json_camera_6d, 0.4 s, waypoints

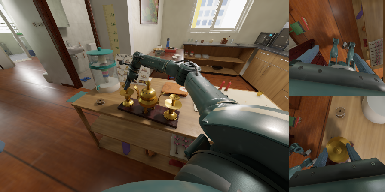R -128 -70 669, -46 74 48, -10 -58 80, 57. L -299 105 131, 0 81 59, 80 -36 49, 110. Base. Head -37 36. Camera 518, 0 -81 -59
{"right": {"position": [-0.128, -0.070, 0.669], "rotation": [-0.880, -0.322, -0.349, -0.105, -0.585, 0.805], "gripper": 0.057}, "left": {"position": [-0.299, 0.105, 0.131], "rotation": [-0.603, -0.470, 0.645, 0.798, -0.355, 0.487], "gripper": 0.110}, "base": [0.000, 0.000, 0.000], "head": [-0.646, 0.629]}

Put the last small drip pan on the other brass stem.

{"right": {"position": [-0.127, -0.070, 0.670], "rotation": [-0.880, -0.322, -0.348, -0.104, -0.585, 0.805], "gripper": 0.070}, "left": {"position": [-0.299, 0.105, 0.131], "rotation": [-0.603, -0.470, 0.645, 0.798, -0.355, 0.487], "gripper": 0.110}, "base": [0.000, 0.000, 0.000], "head": [-0.644, 0.629]}
